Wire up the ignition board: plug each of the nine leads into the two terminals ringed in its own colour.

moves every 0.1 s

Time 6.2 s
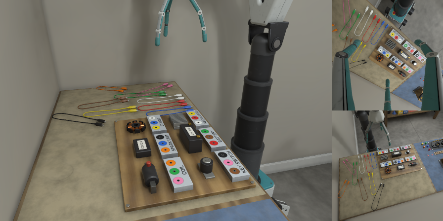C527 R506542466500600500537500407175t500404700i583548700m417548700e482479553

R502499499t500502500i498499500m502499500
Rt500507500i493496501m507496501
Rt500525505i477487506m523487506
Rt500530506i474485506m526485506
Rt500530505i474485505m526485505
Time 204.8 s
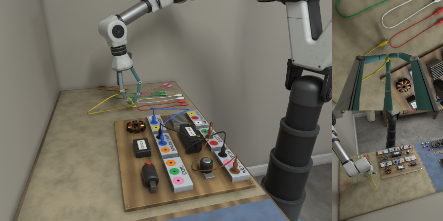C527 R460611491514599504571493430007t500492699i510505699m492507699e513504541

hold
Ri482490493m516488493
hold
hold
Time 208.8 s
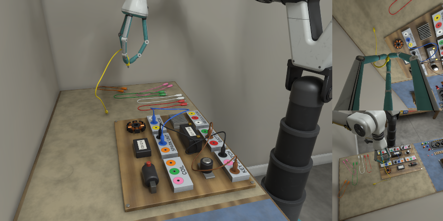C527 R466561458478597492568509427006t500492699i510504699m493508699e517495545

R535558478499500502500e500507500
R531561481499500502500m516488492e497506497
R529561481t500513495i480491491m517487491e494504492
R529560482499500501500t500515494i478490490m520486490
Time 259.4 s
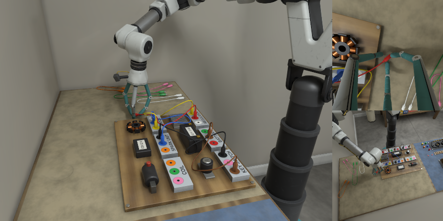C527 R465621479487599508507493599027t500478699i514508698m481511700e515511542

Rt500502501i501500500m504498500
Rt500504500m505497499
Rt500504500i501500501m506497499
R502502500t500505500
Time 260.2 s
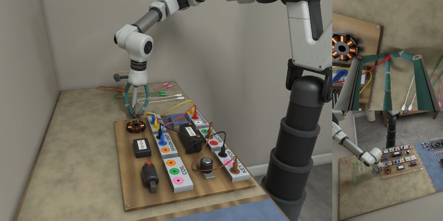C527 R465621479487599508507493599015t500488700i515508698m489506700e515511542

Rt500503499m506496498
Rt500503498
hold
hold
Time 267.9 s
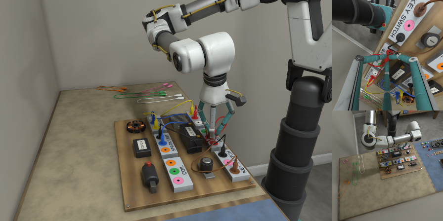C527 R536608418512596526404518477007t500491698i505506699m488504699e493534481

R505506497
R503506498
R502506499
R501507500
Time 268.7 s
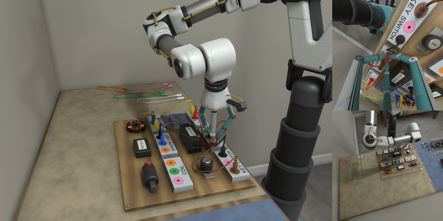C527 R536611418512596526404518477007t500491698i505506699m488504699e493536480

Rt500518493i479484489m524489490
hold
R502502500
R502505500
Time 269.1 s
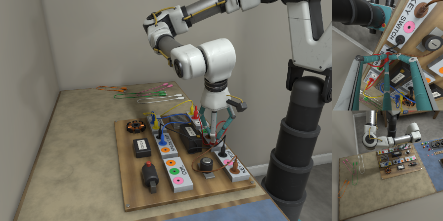C527 R537611418512596526404518477006t500492698i504506699m488503699e493536480

R501508500
R501510500
R501510501
hold
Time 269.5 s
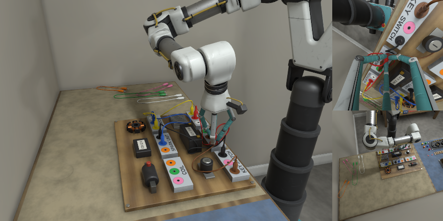C527 R537613417512596526404518477006t500492698i503507698m487502699e493537480

hold
R501504501
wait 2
R501500501
R501497501
R501496501
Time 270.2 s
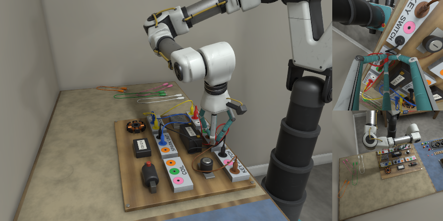C527 R536613418512596526404518477006t500492698i503507698m487502699e494537480

hold
Rt500512496i488488494m518495494
Rt500514495i485487492m521493492
Rt500515494i483485490m523492490
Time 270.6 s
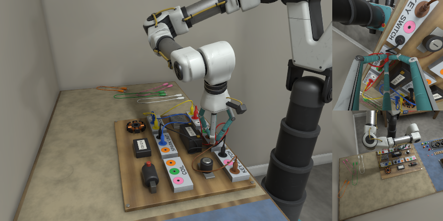C527 R536613418512596526404518477007t500492698i504507699m487503699e493536480

Rt500517493i480484489m526490489
Rt500496499i505503499m494503500
Rm496503499
Rt500496499m496503499
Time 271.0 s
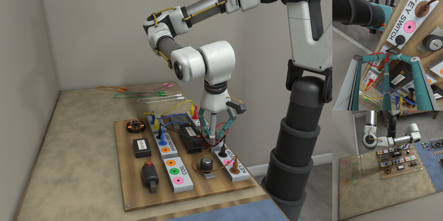C527 R536612418512596526404518477013t500489697i506509697m484505698e493536480

Rt500495499i506503499m494503499
Rt500492501i508503501m495503501
Rt500491502i506500502m498504501
hold
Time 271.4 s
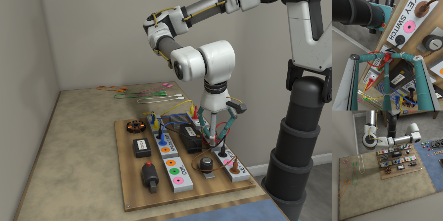C527 R536612418512596526404518477027t500481698i514511699m479509699e493536480

Rt500496502i501498502
Rm501501500
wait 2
R502489500i501499500
R502477500499500501500
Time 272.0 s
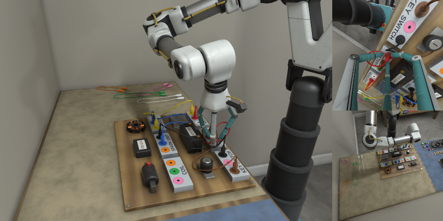C527 R536611418512596526404518477028t500478700i515509700m480511699e493536480

R502460500497500502500
R501448501494501502500
R500439504492506503500
R498435509490512505500
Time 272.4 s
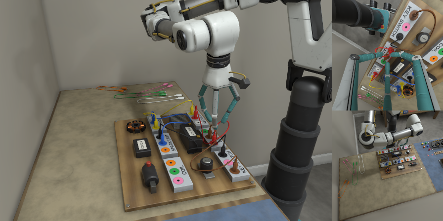C527 R536594418510598519403514479028t500478700i515509700m480511699e491530483

R493439516489521506500
R488447524489529507500
R482460531490534507500
R479472536491536507500
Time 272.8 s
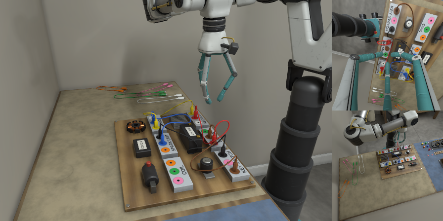C527 R531578425505600503401505510028t500478700i515509700m480511699e491520499

R477484537493537508500
R477492537494538508500
R478496535496538508500
R478498534497538508500
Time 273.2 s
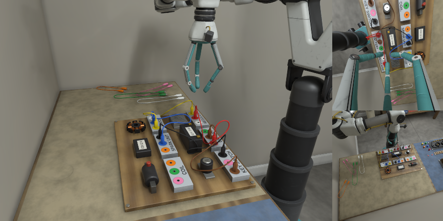C527 R522575437496600496414499550028t500478700i515509700m480511699e500513521

R479499533498539507500
R479499532499539507500
R479499531500540506500
R480499530500540505500
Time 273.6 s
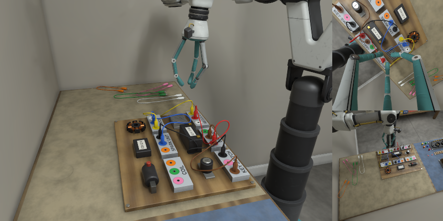C527 R515575448488599498444495583028t500478700i515509700m480511699e508508534

R480499531501541503500
R482499532501541502500
R484499533501542501500
R487499534500542501500
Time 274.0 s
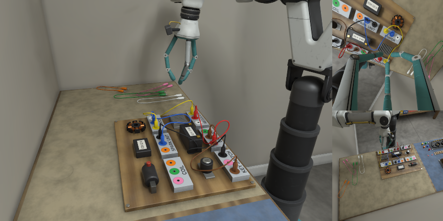C527 R508575459487599505488493599028t500478700i515509700m480511699e515505542

R490499535500542500500
R493499536500542500500
R496499536501541500500
R500499536501541500500
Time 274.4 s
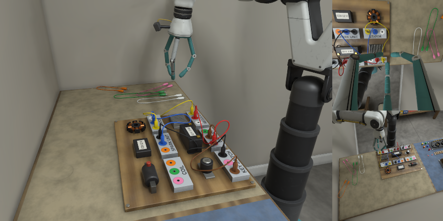C527 R506575471491599511535493593028t500478700i515509700m480511699e523500550

R504499537501542500500
R507499537500542500500e539479525
R510498538500542500500e542480524
R511499537500542500500
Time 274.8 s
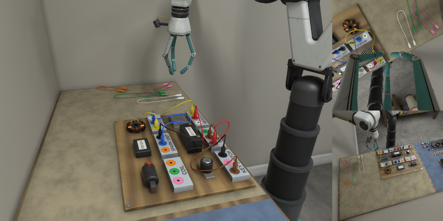C527 R508575484497599514574493567028t500478700i515509700m480511699e534494557

R513499538500542500500
R513500538500542500500
R513500540500541500500
R513502541500541500500
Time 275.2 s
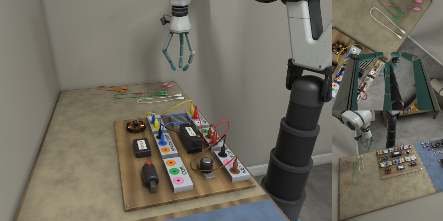C527 R512576497504599513596493525028t500478700i515509700m480511699e549487563

R513508542501541500500e547481511
R512514542501542500500e546484510
R510523540500542500500
R507531538500542500500
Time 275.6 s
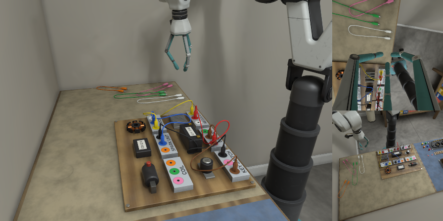C527 R516581511510599510597493478028t500478700i515509700m480511699e563481566

R504542534500541499500
R501549529500539499500e502503501
R499552524500532500500e494508500
R498551519501523500500e487511500
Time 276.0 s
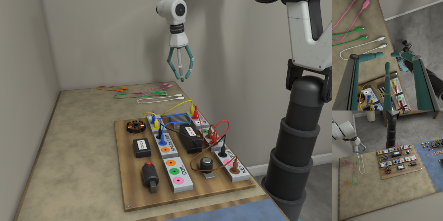C527 R516597520514599505580492440028t500478700i515509700m480511699e566481567

R498545515501513501500e485511499
R498538512
R499528509
R500521506
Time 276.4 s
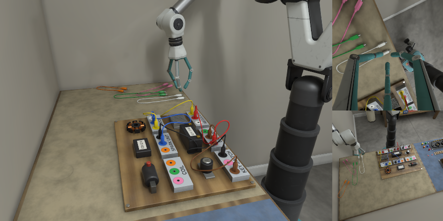C527 R516610524514599504575492434028t500478700i515509700m480511699e561484566

R500512503500500500500
hold
hold
hold
hold
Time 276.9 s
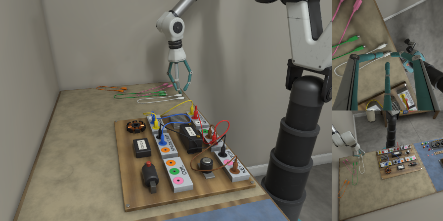C527 R515612525514599504575492434028t500478700i515509700m480511699e560484566

R499507498500503500500
R498516497501505500500
R497520497501505500500
R498519497
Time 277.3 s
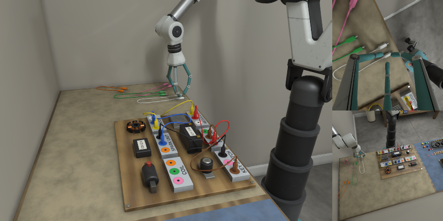C527 R515617525514599504572493431028t500478700i515509700m480511699e556486565

R499514498500502501500
R501509499
R502505500
R503503500
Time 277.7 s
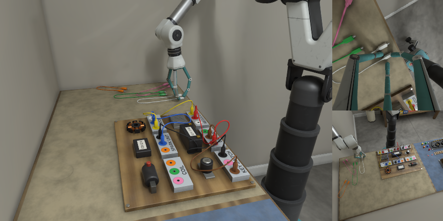C527 R515620524514599504571493430028t500478700i515509699m480511699e554487565

R504504500
R504504500
Ri501501501
hold
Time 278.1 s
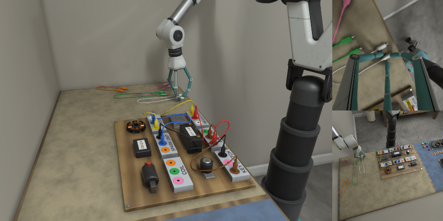C527 R515620524514599504571493430027t500478700i514507698m480511699e554487565

R502503500
hold
Ri500500501
hold
Rt500503501m503499501
hold
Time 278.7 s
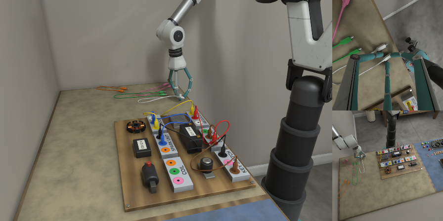C527 R516621524514599504571493430026t500479700i515508698m482510700e554487565

Rt500504501i500500501
Rt500505500m504498501
Rt500506499m504498500
Rt500506499m505497500
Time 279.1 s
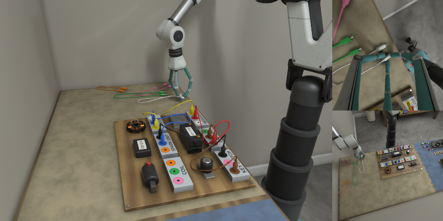C527 R516621525514599504571493430018t500486700i514508698m486508700e554487565

Rt500504499m505497499
Rt500506499
Rt500507499
Rt500507498m502498499
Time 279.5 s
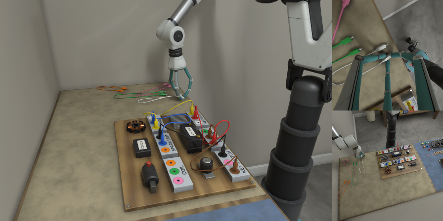C527 R516621525514599504571493430015t500488700i514509698m489507700e554487565

Rt500507498m504497499
Rt500505498m505496499
Rt500505498m505495498
hold
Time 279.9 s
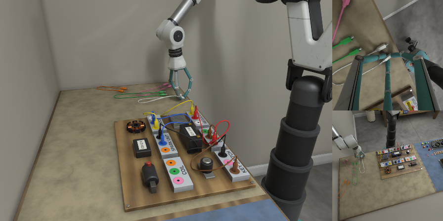C527 R516621525514599504571493430014t500489700i515509698m490506700e554487565

R501500499
R501495499
R500489500
R499482499t500501500m501499500e511496503
